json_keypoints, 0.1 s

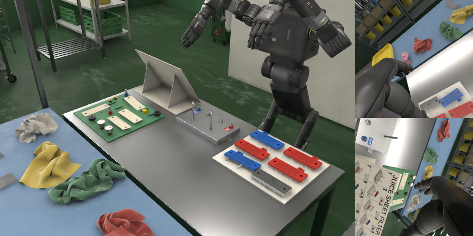R 417 -334 403, 26 -73 -64, 70 60 -39, 96, tips 15 -12 123, 21 106 124, 4 106 125, -13 107 122, -28 104 102. L 547 199 545, 0 0 -100, -100 0 0, 96, tips 15 12 123, 21 -105 124, 4 -106 125, -13 -107 122, -28 -104 102. Base. Camera 1603 902 968, -57 -64 -52, -74 67 -2
{"right": {"points": [386.3, -246.4, 479.6, 376.9, -368.1, 426.0, 458.1, -299.0, 380.4], "thumb": [15.0, -12.1, 123.1], "index": [21.1, 105.7, 124.2], "middle": [4.0, 106.4, 125.3], "ring": [-12.5, 106.7, 121.6], "little": [-28.1, 104.4, 102.2]}, "left": {"points": [546.4, 198.7, 664.8, 488.5, 198.8, 544.8, 604.5, 198.7, 544.9], "thumb": [15.1, 11.9, 123.1], "index": [21.1, -105.5, 124.3], "middle": [4.0, -106.1, 125.3], "ring": [-12.5, -106.7, 121.5], "little": [-28.1, -104.3, 102.3]}, "base": [0.0, 0.0, 0.000]}

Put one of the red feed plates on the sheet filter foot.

{"right": {"points": [386.2, -246.9, 479.5, 376.8, -368.5, 425.9, 458.0, -299.4, 380.3], "thumb": [14.9, -12.0, 123.1], "index": [21.1, 105.6, 124.3], "ring": [-12.6, 106.7, 121.6], "little": [-28.2, 104.3, 102.2]}, "left": {"points": [538.8, 194.2, 624.5, 487.3, 197.0, 504.6, 590.1, 191.8, 504.5], "thumb": [15.1, 1.1, 124.2], "index": [21.1, -94.1, 125.4], "middle": [4.0, -94.8, 125.3], "ring": [-12.5, -95.2, 121.6], "little": [-28.1, -96.1, 106.4]}}
